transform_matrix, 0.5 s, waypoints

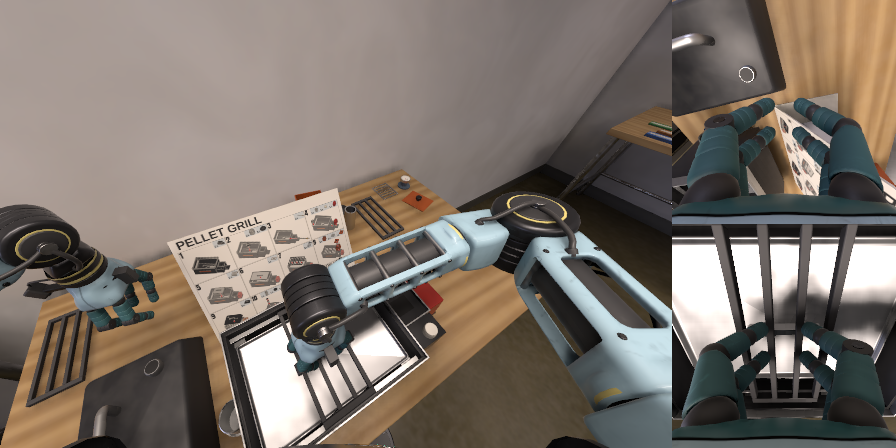R 261 30 173, 2 0 -100, 51 -86 1, 33, tips 19 -23 131, 19 26 131, -19 26 131, -19 -24 131. L 321 390 215, 0 0 -100, 97 25 0, 19, tips 19 18 131, 19 -17 131, -19 -18 131, -19 18 131. Base. Head 0 47. Camera 133 2 663, 68 0 -73, 0 -100 0
right matrix: 0.862 0.507 0.021 0.261 0.507 -0.862 -0.001 0.030 0.018 0.011 -1.000 0.173; gripper: 0.033; thumb: 0.019 -0.023 0.131; index: 0.019 0.026 0.131; middle: -0.019 0.026 0.131; ring: -0.019 -0.024 0.131
left matrix: -0.254 0.967 -0.003 0.321 0.967 0.254 0.001 0.390 0.002 -0.002 -1.000 0.215; gripper: 0.019; thumb: 0.019 0.018 0.131; index: 0.019 -0.017 0.131; middle: -0.019 -0.018 0.131; ring: -0.019 0.018 0.131
base: 0.000 0.000 0.000
head: 0.001 0.820

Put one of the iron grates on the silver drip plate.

right matrix: 0.862 0.507 0.011 0.261 0.507 -0.862 -0.010 0.030 0.005 0.015 -1.000 0.171; gripper: 0.018; thumb: 0.019 -0.004 0.124; index: 0.019 -0.007 0.117; middle: -0.019 -0.007 0.117; ring: -0.019 0.007 0.117
left matrix: -0.254 0.967 -0.003 0.321 0.967 0.254 0.001 0.390 0.002 -0.002 -1.000 0.216; index: 0.019 -0.018 0.131; middle: -0.019 -0.017 0.131; ring: -0.019 0.019 0.131
